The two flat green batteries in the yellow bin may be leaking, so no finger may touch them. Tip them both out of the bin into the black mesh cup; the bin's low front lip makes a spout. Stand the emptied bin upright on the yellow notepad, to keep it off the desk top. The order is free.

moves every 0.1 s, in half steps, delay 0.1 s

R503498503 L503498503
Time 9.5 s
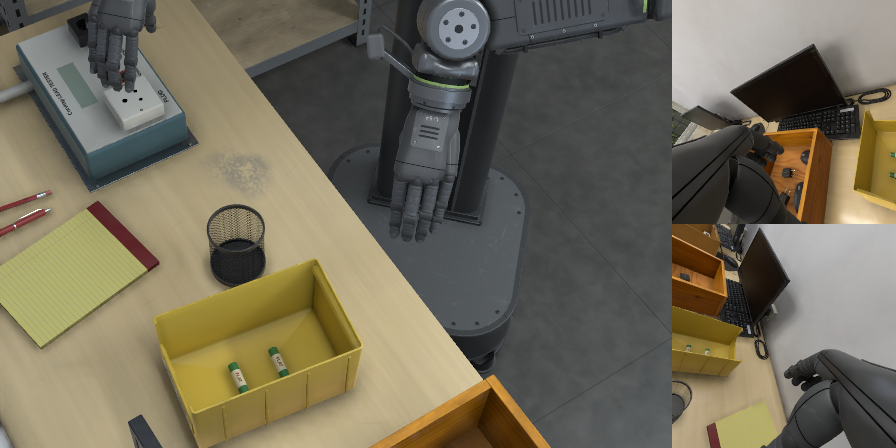C555 R446747480500600500479500402081t513490603i518589604m503590605r489590602l476588586e427729570 L527745428500600500521500598081t513510603i518411604m503411605r489410602l476412586e606694471

R511502497500502500500t500506501i500494501m500494500r500494500l500496502e497512489 L513498499
R522508487498504501500t500511501i500489501m500488500r500488500l500491504e499512475 L528498495e517488507
R535514478498506501500t500512501i500487501m500488500r500488500e497510466 L542500489e528484512
R547518471495510503500t500512500i500489500m500488500r500489500l500495502e498504456 L556500486e541490511
R563526459495514503500t500511500i500489500m500488500r500488500l501493502e500494440 L573498483e556498507
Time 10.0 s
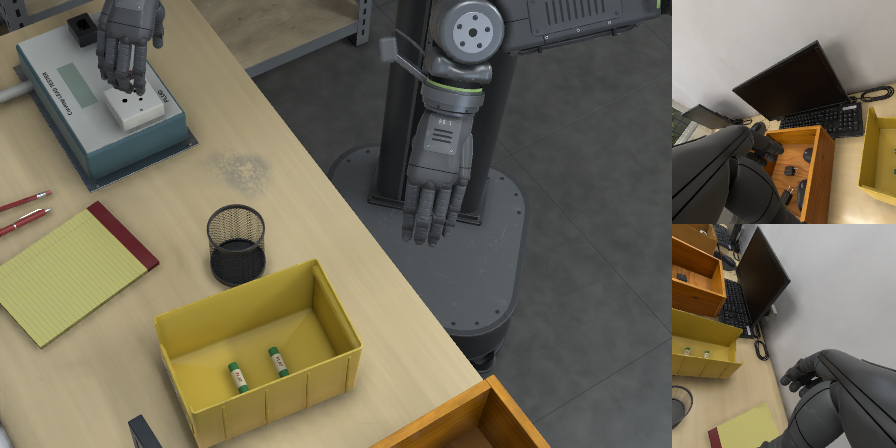C555 R450749477500600499476499403063t513501605i518576606m503577605r490578602l476580590e427730567 L531745427500600500521500598081t513510603i518411604m503411605r489410602l476412586e609693472

R576534448493518502500t500501500i500501500m500499500r500494500l501493502e503482422 L587498478e541502501
R589544439491522502500t500511499i500495499m500497499r500494500l500491501e507470405 L596500474e576510508
R597550433491524502500t500502500i500498500m500497500r500498500l500496501e518456389 L599498473
R601554432492526500500t500504500i500496500m500495500r500497500l500496500e530452375 L587500478
R601558432490528497500t500503500i500498500m500499500e541446372 L569500483
